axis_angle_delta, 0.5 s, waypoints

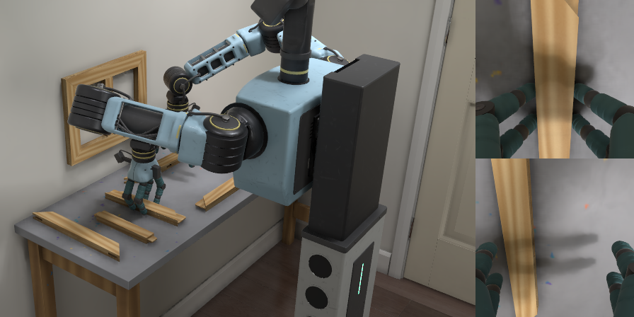R 491 -154 57, 0 0 -100, -100 1 0, 112, tips 19 -66 131, 19 66 131, -19 66 131, -19 -66 131. L 426 64 17, 0 0 -100, 4 -100 0, 32, tips 19 24 131, 19 -24 131, -19 -24 131, -19 24 131. Base. Camera -636 1265 967, 49 -75 -45, -83 -56 5

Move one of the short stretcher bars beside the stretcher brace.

right position: 0.0 0.0 0.0; thumb: 0.0 0.0 0.0; index: 0.0 0.0 0.0; ring: 0.0 0.1 0.0
left position: 0.0 0.0 0.5; gripper: 1.4; thumb: 0.0 -2.4 -1.1; index: 0.0 3.7 -1.8; middle: 0.0 3.6 -1.8; ring: 0.0 -3.6 -1.8
